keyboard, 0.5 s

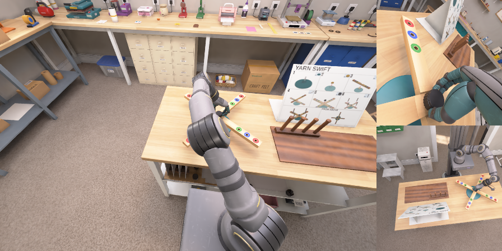R 159 549 508, -1 100 1, 99 1 -15, 27, tips 6 18 104, 20 57 105, 6 59 105. Base. Head 8 52. Camera 644, 0 79 61, 100 0 0

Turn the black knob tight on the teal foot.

> r1 s1 e1 x14 thumb 2 0 0
